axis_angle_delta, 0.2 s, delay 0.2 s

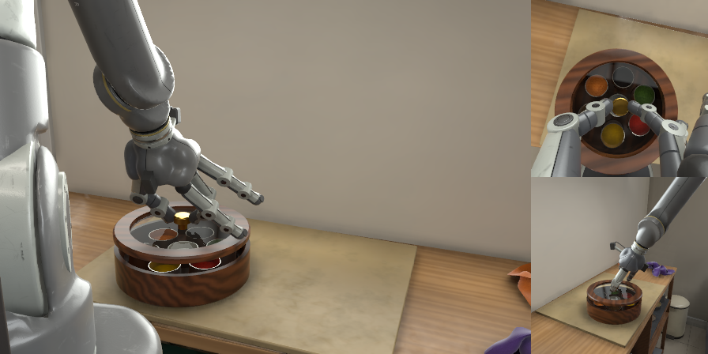R 605 16 128, 47 -7 -88, -6 -100 5, 22, tips 0 -22 175, 30 126 156, 0 23 177, -30 107 171. Base. Camera -248 -234 498, 94 12 -33, 14 -99 3

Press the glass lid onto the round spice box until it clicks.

position: 0.1 0.0 -1.2; gripper: 0.7; thumb: 0.0 2.1 -0.9; index: 0.0 0.0 0.0; middle: 0.0 -3.2 -1.4; ring: 0.0 0.6 -0.5
base: 0.0 0.0 0.0
